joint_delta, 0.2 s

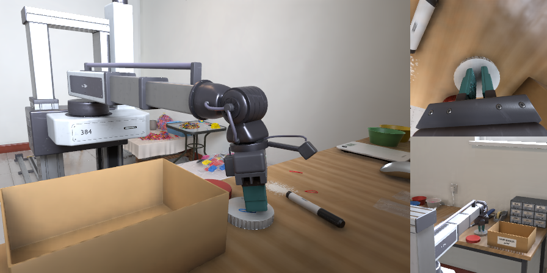R joints -6 155 157 3 -78 148, 796 84 34, 21 7 -98, 61 -79 7, 14. Torso joints 483. Camera 1084 -286 265, -75 62 -23, 63 78 4

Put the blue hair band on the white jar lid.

R500500500499501500500 T511
